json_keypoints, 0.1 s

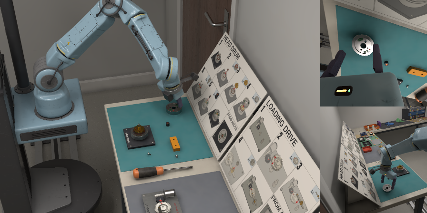R 529 -273 853, 28 14 -95, 44 -90 0, 72. Base. Camera 118 -1781 2006, 17 78 -60, 97 -23 -2
{"arm": {"points": [495.3, -289.8, 966.9, 508.3, -232.2, 852.8, 549.0, -314.6, 852.8]}, "base": [0.0, 0.0, 0.000]}

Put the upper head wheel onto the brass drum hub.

{"arm": {"points": [495.1, -290.3, 964.4, 508.2, -232.7, 850.3, 548.9, -315.2, 850.4]}, "base": [0.0, -0.2, 0.000]}
